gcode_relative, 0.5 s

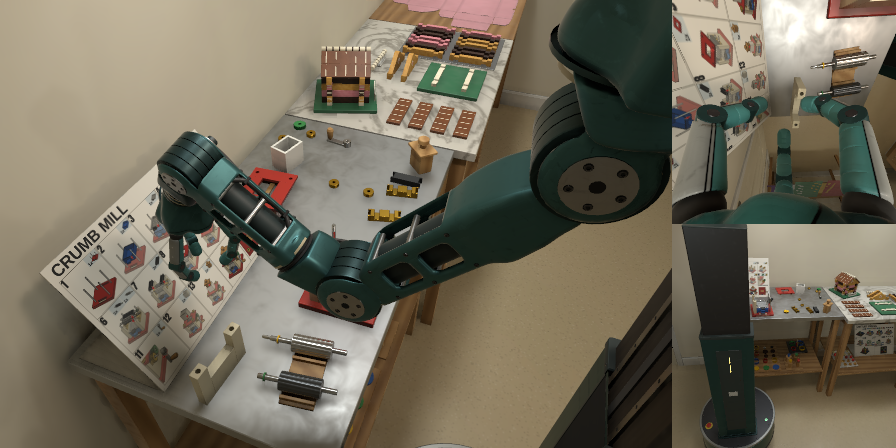R 566 0 1083, -4 1 -100, -87 50 4, 46, tips 0 -31 152, 27 16 152, -27 16 153. Base. Camera 149 437 1700, 28 -67 -69, -92 -38 0

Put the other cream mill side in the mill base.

G91 G1 X0.3 Y0.0 Z-0.1 A0.0 B0.0 C0.0 S45.7
M100 (base) 19.2 0.0 0.0
